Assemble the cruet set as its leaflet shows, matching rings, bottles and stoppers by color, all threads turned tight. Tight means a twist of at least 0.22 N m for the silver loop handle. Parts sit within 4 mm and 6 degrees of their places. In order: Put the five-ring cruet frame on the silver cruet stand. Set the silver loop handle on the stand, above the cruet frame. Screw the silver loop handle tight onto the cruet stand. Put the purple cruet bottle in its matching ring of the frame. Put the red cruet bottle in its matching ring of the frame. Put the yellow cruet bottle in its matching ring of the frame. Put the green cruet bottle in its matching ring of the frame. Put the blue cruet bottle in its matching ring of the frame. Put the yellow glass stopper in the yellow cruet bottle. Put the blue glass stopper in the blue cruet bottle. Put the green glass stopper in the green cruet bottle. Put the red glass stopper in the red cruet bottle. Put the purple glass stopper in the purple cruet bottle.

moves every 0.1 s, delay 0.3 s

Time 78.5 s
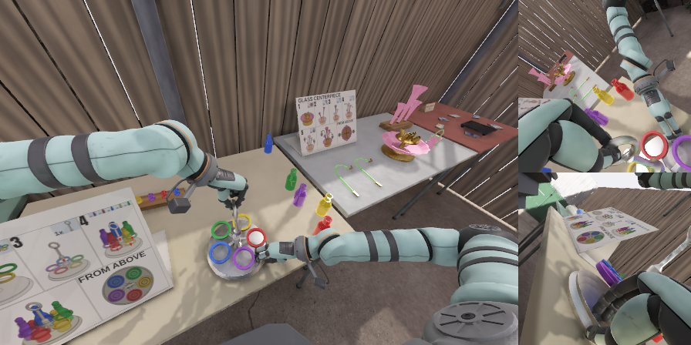C543 R509638302455589506412454510014t513527604i520553605m505554604e614580286 L488585312500600500408500462000t514467604i515458605m505462553e400541274 E482535

Ri500497500m500497502
Rm500497502
Ri500497500m500496502 L497499501
hold
L498498500t503490496
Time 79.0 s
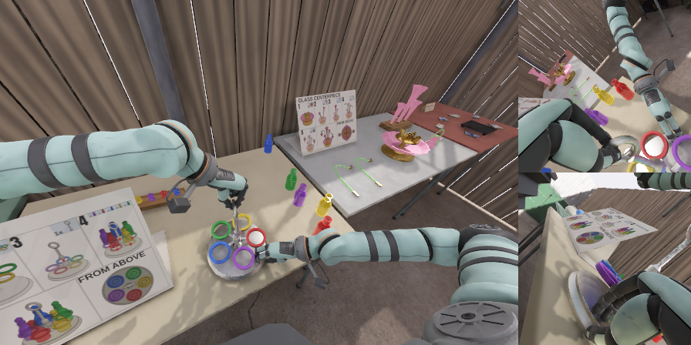C543 R509638301454589506412454510014t513527604i520553606m505553605e614580287 L488585312500600500408500462000t514467604i515458605m505462553e400541274 E482535

Ri501497499
Ri501498499
hold
R499510499 L500501501500500501500
R499509499 L501503503500500503500
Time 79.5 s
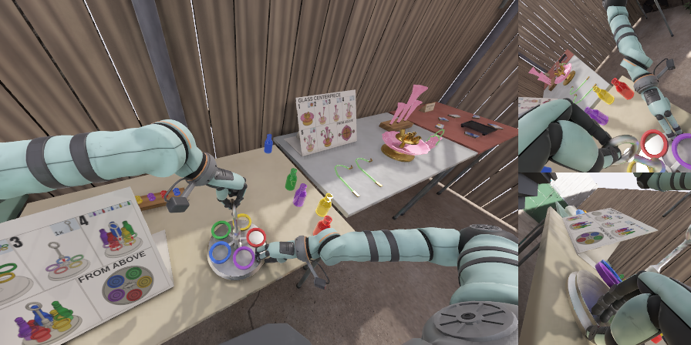C543 R509638302454589506412454509013t513527604i520552606m505552605e615580286 L488585313500600500408500462000t514467603i515458605m505462553e400541274 E482535

R500508499 L500503502
R500507499i499498499 L500502500
L499502499
Ri499499499 L499503499
Ri499500500m501497501 L499504499
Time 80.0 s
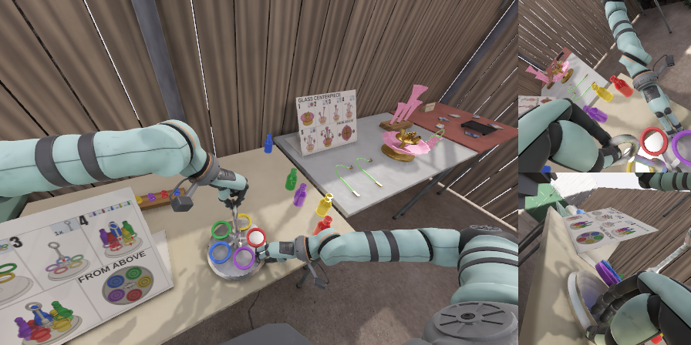C543 R509638301455589506412454509012t513527604i521551606m505552605e615580286 L488587313497600500408498462000t515467603i515458605m505462553e401541275 E482535

Ri500501500 L500504500
Ri500502501 L500503500
L499503499
L499504499
Rm499497500 L499504499
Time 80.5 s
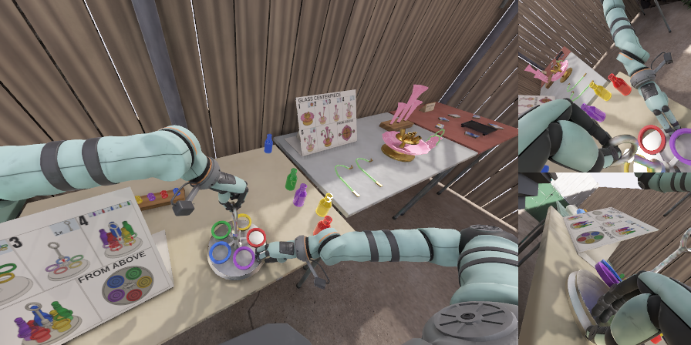C543 R509638301455589506411455509012t513527604i520550605m506552606e615580286 L488589313497600500408498462000t515467603i515458605m505462553e401542275 E482535

L500503499
L500502500
hold
hold
hold
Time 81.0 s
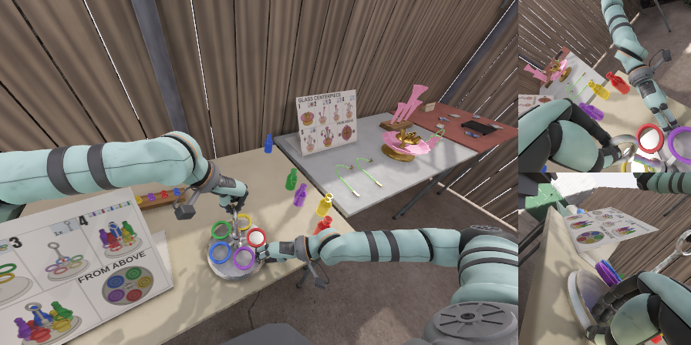C543 R509638301455589506411455509013t513527604i520552606m505552605e615581286 L488592313497600500408498462000t515467603i515458605m505462553e401544275 E482535

hold
hold
Ri501500500 L500499499
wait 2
Ri500500499 L500500500t501492497i501507497
Lt500497499i500503499
Rm500496501 Lt500501500i500499500
Lt500501500i500498500
Lt500502500i500498500
Lt500506500i499491500m500501503
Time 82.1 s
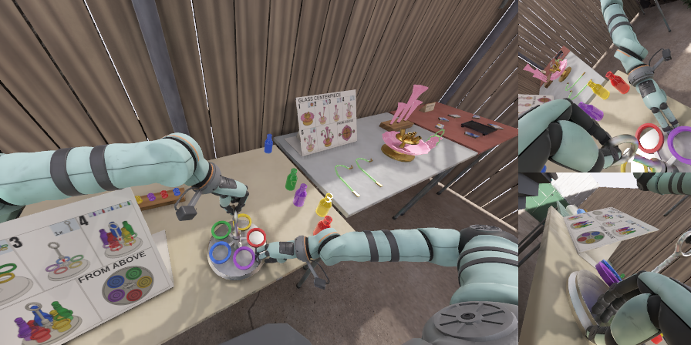C543 R509638301455589506411455509013t513527604i520552605m505552605e615580286 L488592313497600500408498462000t515467604i515458605m505462553e401544275 E482535

Lt499514500i498485500m500500505
Lt499518501i498481501
Lt499519501i499481501m500500502
Lt499512500i499487500m500502504
Lt500505500m500501504
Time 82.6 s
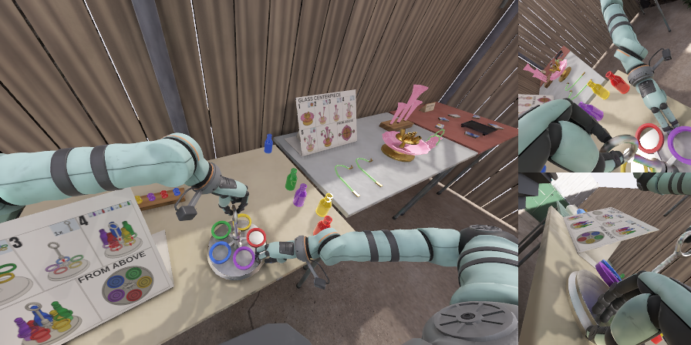C543 R509638301455589506411455509013t513527604i520552605m505552605e615580286 L488592313497600500408498462005t514474604i514450605m505463555e401544275 E482535

Lt500501500m500500504
hold
hold
Ri500500501
hold
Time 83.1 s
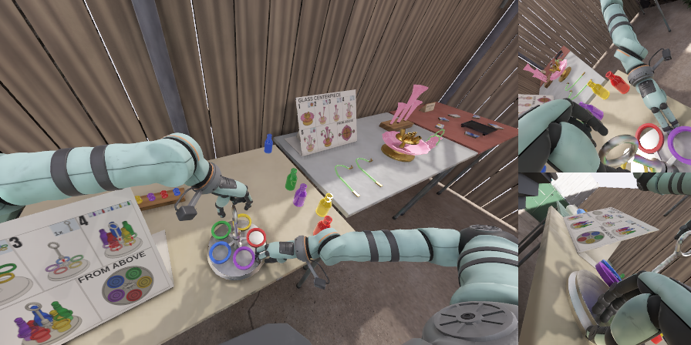C543 R509638301455589506411455509013t513527604i520552605m505552605e615580286 L488592313497600500408498462031t513491605i513431605m505464562e401544275 E482535

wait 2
L499498499
L499491499
L499483499
L493485497501500498500
L486491494502500495500
Rm501495501 L479495491503500492500
L474498489503500490500
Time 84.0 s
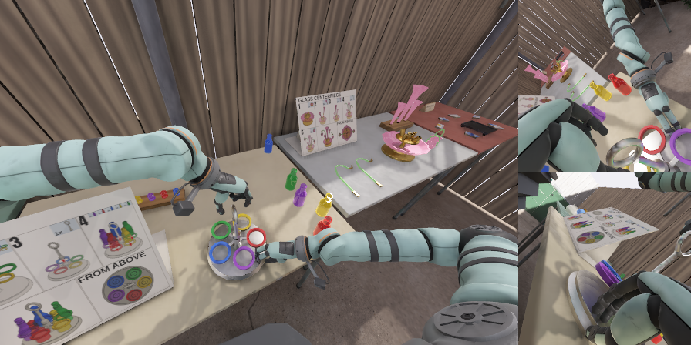C543 R509638301455589506411455509013t513527604i520552606m505552605e615580286 L488588313498600500408498462032t513491605i512431605m505463562e401542275 E482535

L478504490502500491500
L485510493501500494500
Rm500496501 L493514497
L499515500
L502511506500498500500
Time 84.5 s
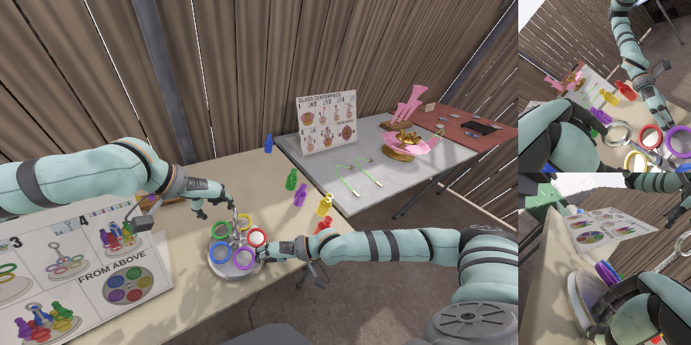C543 R509638302455589506411455509012t513527604i520552606m506551605e615580286 L478588309513599505409514462032t513491605i512431605m505463562e388548264 E482535

Rm499496501 L503507512500495500500
L507503512500493500500
L513500509501493500500
Rm500497501 L517499503501493500500i500497500
L519499495500493500500i500496500
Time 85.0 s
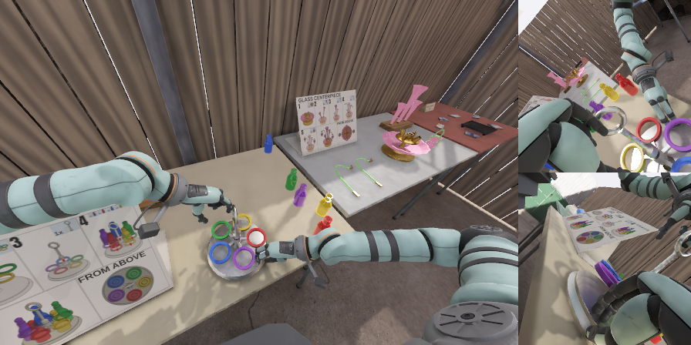C543 R509638301455589506411455509012t513527604i520552606m506551606e615580286 L478594312514599506411515458030t513491605i513433605m505463562e387553263 E482535

L516499488500493500500i501495500
Rm500498501 L511499482500493500500
Rm500498500 L503499480500493500500i501498500
L495499481500494500500
L489499486500494500500i501502500
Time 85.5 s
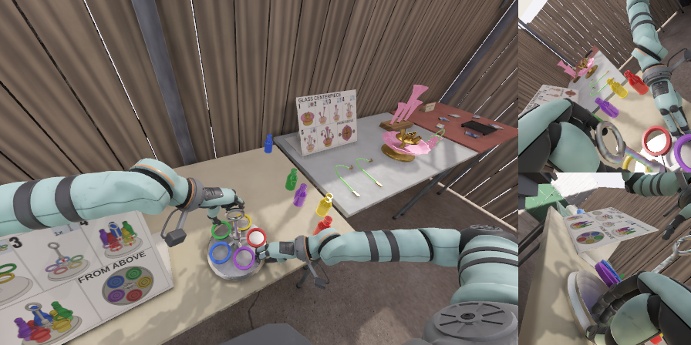C543 R509637301455589506411455509012t513527604i520552606m506552606e615580286 L485594310513599508417515446032t513491605i512429605m505463562e392552268 E482535

L485499492500494500500
L484499500500494500500i501505500
L486499507500493500500i500506500
Ri499499499m499496500 L491500513500493500500i499506500
L497500517500493500500
